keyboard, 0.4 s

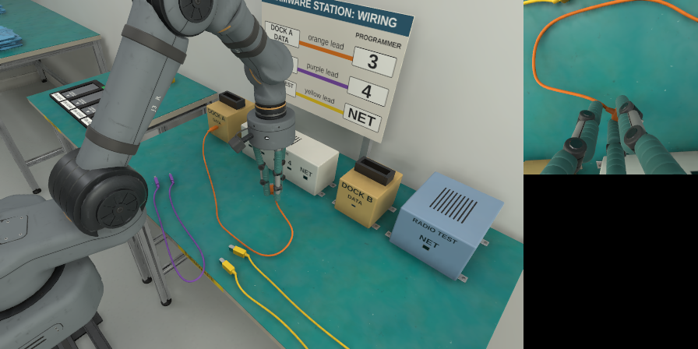R 30 544 597, 6 99 -10, -98 8 20, 20. Base. Camera 611, 0 64 77, 100 0 0

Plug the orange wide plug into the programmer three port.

> a34 r6 w43 i3 e33 x20
